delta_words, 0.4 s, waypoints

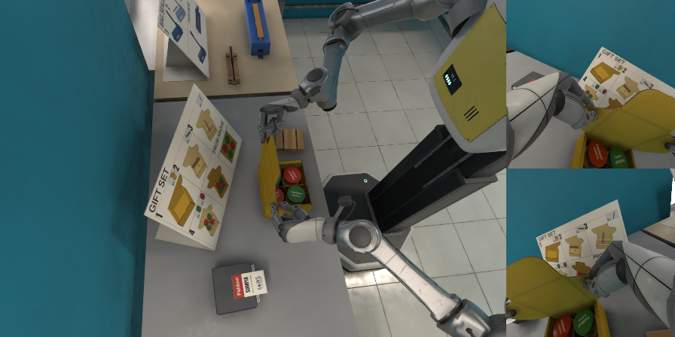R 75 753 490, -24 51 -82, -95 3 30, 0, tips 17 43 134, 18 57 135, 7 49 68, -11 46 60. L 99 751 274, -43 52 74, 86 -3 51, 0, tips 17 -43 133, 20 -56 136, 7 -48 68, -11 -46 61. Base. Camera 1734, 4 89 46, 100 -5 0

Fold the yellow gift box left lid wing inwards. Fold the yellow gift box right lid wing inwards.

R right 12 down 1 near 8 tipnear 2 cw 17 tipright 3 open 1t502518493i503483492m500500500r500500500 L right 10 down 1 away 10 tipaway 3 ccw 17 tipright 2t503483493i501520491m500500500r500501500 B500500500
